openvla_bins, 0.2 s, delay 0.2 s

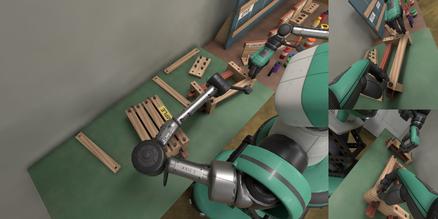R 460 -178 908, 3 56 83, -80 51 -31, 7, tips 15 38 124, 24 59 125, 6 60 125, -10 43 56, -22 42 50. L 235 -67 816, 5 52 85, -26 83 -49, 0, tips 16 -42 119, 24 -49 125, 5 -46 123, -10 -43 56, -22 -42 50. Base. Camera 828, -6 -52 -85

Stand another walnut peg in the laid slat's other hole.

128 129 129 128 128 128 0 128 128 128 128 128 128 128 128 128 128 128 128 128 128 128 128 128 128 128 128 128 0 130 111 122 125 137 124 128 136 123 128 129 130 128 129 130 128 128 128
